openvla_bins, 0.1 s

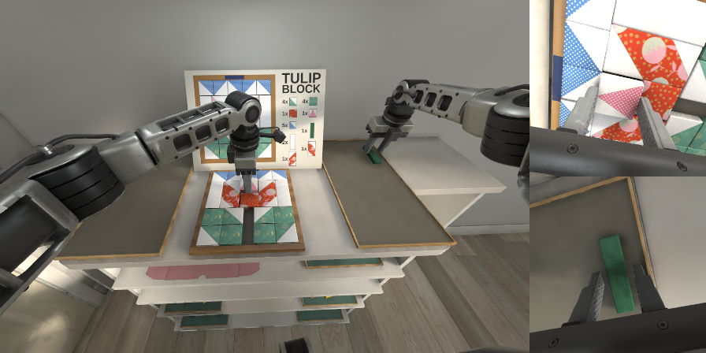R 382 -96 663, 0 59 81, 100 -1 0, 36. L -46 14 534, 0 74 67, 4 67 -74, 48. Base. Head -11 42. Camera 410, 0 -74 -67

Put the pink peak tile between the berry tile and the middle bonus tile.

128 129 129 128 128 128 84 128 129 129 128 128 128 84 128 128 128 128 128
